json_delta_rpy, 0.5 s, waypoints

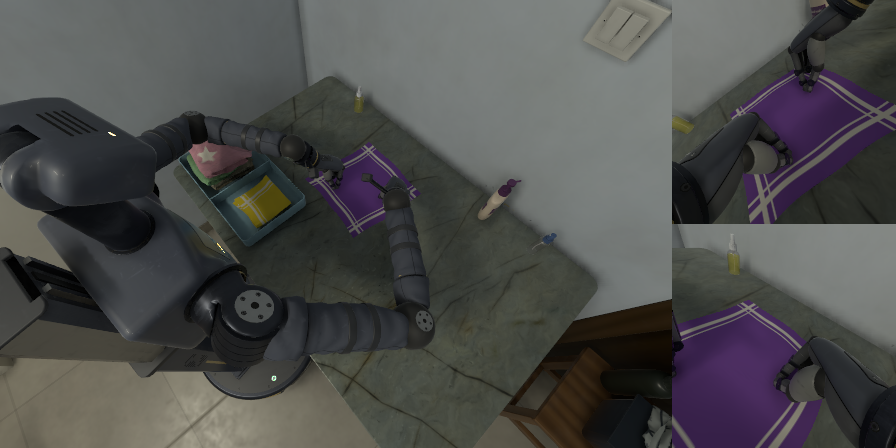R 608 -148 14, -3 34 -94, 99 11 1, 0, tips 17 42 124, 17 52 126, 7 45 65, -10 42 58, -22 42 53. L 535 -6 16, -9 -19 -98, -92 40 0, 0, tips 13 -42 125, 17 -51 126, 6 -44 64, -10 -42 58, -22 -41 52. Base. Camera 117 -389 876, 32 30 -90, 65 -76 -2

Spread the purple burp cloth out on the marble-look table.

{"right": {"position": {"x": -16.4, "y": -42.7, "z": -10.2}, "rotation": {"roll": -0.6, "pitch": 0.8, "yaw": -0.1}, "thumb": {"thumb_x": -1.3, "thumb_y": 6.1, "thumb_z": -2.1}, "index": {"index_x": 1.3, "index_y": -7.6, "index_z": -2.0}, "middle": {"middle_x": 0.0, "middle_y": 0.0, "middle_z": -0.1}, "ring": {"ring_x": 0.0, "ring_y": 0.1, "ring_z": -0.3}, "little": {"little_x": 0.6, "little_y": -0.2, "little_z": 0.5}}, "left": {"position": {"x": -13.2, "y": -39.5, "z": -1.0}, "rotation": {"roll": 0.0, "pitch": 0.1, "yaw": 0.0}, "thumb": {"thumb_x": 1.9, "thumb_y": -11.5, "thumb_z": -3.8}, "index": {"index_x": 1.6, "index_y": 10.3, "index_z": -3.6}, "middle": {"middle_x": 0.0, "middle_y": -0.7, "middle_z": 0.8}, "ring": {"ring_x": -0.2, "ring_y": -0.2, "ring_z": -0.1}, "little": {"little_x": 0.3, "little_y": 0.0, "little_z": -0.1}}}
